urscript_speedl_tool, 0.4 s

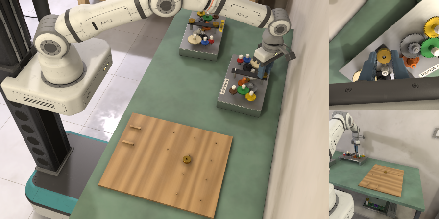R 365 945 983, 0 100 0, -81 0 -58, 25. Base. Camera 1893, 0 76 65, 100 0 0

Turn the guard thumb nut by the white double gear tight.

speedl(in_tool([0.000, 0.000, -0.002, -0.02, 0.00, 1.94]), a=5)
rq_move(211)
set_base([0.000, 0.000, 0.000])
